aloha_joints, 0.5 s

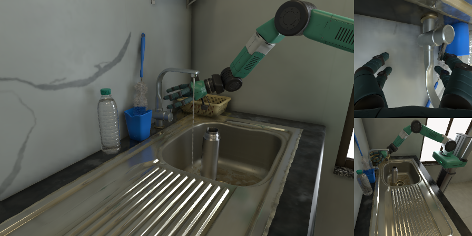R joints 15 65 76 -61 -47 -55, 837 -38 928, 84 44 -31, -46 89 0, 103, tips 19 -58 147, 18 61 145, -18 59 147, -18 -59 147. Torso joints 801. Camera 306 794 1191, 48 -81 -33, -86 -51 0
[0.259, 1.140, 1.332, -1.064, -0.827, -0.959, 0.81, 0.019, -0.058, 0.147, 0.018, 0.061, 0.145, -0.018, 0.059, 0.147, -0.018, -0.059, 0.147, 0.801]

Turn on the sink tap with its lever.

[0.263, 1.072, 1.464, -1.022, -0.860, -1.037, 0.67, 0.019, -0.058, 0.147, 0.018, 0.043, 0.148, -0.018, 0.058, 0.147, -0.018, -0.058, 0.147, 0.801]
